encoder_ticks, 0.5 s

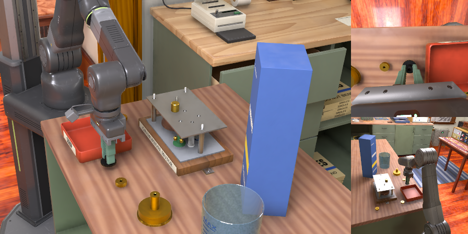R joints 22 40 72 0 68 -90, 550 -267 41, -1 1 -100, -93 37 1, 17. Torso joints 482. Base. Camera 1363 -1047 850, -52 68 -52, 78 63 3
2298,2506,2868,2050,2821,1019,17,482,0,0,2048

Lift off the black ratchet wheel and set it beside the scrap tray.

2300,2524,2882,2049,2786,1020,32,482,0,0,2048
